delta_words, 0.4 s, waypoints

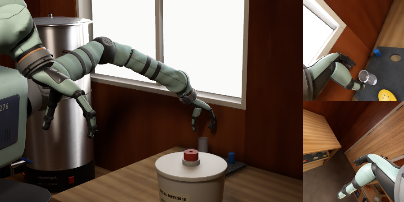R -154 253 835, 0 100 0, 92 0 -40, 81, tips 13 -10 103, 18 89 104, 3 90 105. L 178 509 1666, 0 100 0, -93 0 -37, 53, tips 13 -6 105, 18 -72 106, 3 -72 105. Base. Camera 638, 0 24 97, 100 2 0

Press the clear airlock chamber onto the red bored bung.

R right 0 tipaway 0 L right 1 down 8 away 1 tipaway 0 open 1t500499500i500500500m500500500 B500500500
